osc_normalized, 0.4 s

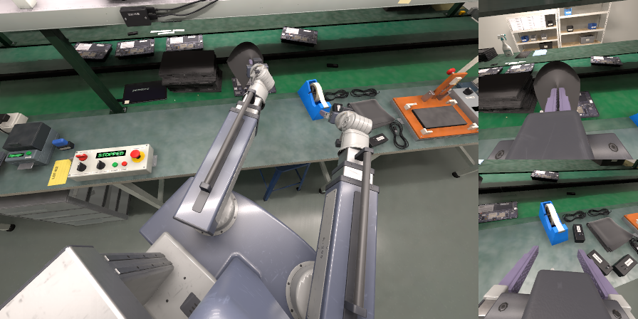R 652 48 188, 69 32 -64, 42 -91 0, 80. L 631 455 256, 66 66 -35, 70 -71 0, 3. Camera 10 40 782, 35 28 -89, 62 -79 0

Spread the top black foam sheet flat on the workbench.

[0.001, -0.002, 0.000, 0.000, 0.000, 0.000, -1.00, -0.026, -0.450, -0.234, -0.206, 0.201, 0.007, 1.00]
